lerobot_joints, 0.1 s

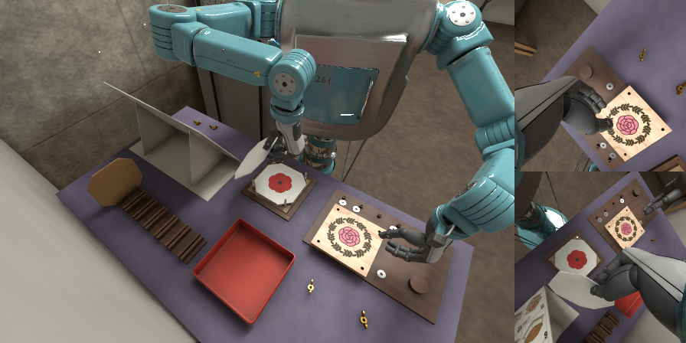R joints 110 30 -98 108 99 -89 5, 402 -143 215, -18 -62 -76, 25 72 -65, 0, tips 14 37 125, 21 50 125, 4 53 125. L joints 63 31 -50 81 67 -101 105, 523 168 96, -28 -67 -68, -26 -63 73, 24, tips 15 -27 125, 21 -66 125, 4 -66 125. Torso joints 302. Base. Camera 830 -54 656, -61 -18 -77, -25 97 -3
{"right_j1.pos": 110.0, "right_j2.pos": 29.8, "right_j3.pos": -97.7, "right_j4.pos": 108.1, "right_j5.pos": 98.9, "right_j6.pos": -89.0, "right_j7.pos": 5.2, "right_grip.pos": 0, "right_thumb_x.pos": 14.2, "right_thumb_y.pos": 37.0, "right_thumb_z.pos": 124.5, "right_index_x.pos": 20.6, "right_index_y.pos": 49.6, "right_index_z.pos": 125.3, "right_middle_x.pos": 4.3, "right_middle_y.pos": 52.7, "right_middle_z.pos": 125.1, "left_j1.pos": 63.3, "left_j2.pos": 31.4, "left_j3.pos": -50.2, "left_j4.pos": 80.9, "left_j5.pos": 67.5, "left_j6.pos": -100.7, "left_j7.pos": 104.8, "left_grip.pos": 25, "left_thumb_x.pos": 15.4, "left_thumb_y.pos": -27.1, "left_thumb_z.pos": 124.7, "left_index_x.pos": 21.1, "left_index_y.pos": -66.3, "left_index_z.pos": 125.4, "left_middle_x.pos": 3.8, "left_middle_y.pos": -66.0, "left_middle_z.pos": 125.0, "t1.pos": 302.1, "forward.pos": 0.0, "left.pos": 0.0, "turn_left.pos": 0.0}

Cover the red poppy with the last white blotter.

{"right_j1.pos": 109.0, "right_j2.pos": 20.9, "right_j3.pos": -99.2, "right_j4.pos": 106.4, "right_j5.pos": 100.6, "right_j6.pos": -89.2, "right_j7.pos": 15.2, "right_grip.pos": 0, "right_thumb_x.pos": 15.8, "right_thumb_y.pos": 45.5, "right_thumb_z.pos": 122.3, "right_index_x.pos": 20.5, "right_index_y.pos": 48.6, "right_index_z.pos": 124.2, "right_middle_x.pos": 4.4, "right_middle_y.pos": 50.8, "right_middle_z.pos": 124.2, "left_j1.pos": 63.4, "left_j2.pos": 31.5, "left_j3.pos": -50.1, "left_j4.pos": 81.2, "left_j5.pos": 67.6, "left_j6.pos": -100.8, "left_j7.pos": 105.0, "left_grip.pos": 25, "left_thumb_x.pos": 15.5, "left_thumb_y.pos": -27.5, "left_thumb_z.pos": 124.7, "left_index_x.pos": 21.1, "left_index_y.pos": -65.9, "left_index_z.pos": 125.4, "left_middle_x.pos": 3.9, "left_middle_y.pos": -65.5, "left_middle_z.pos": 125.0, "t1.pos": 301.3, "forward.pos": 0.0, "left.pos": 0.0, "turn_left.pos": 0.0}
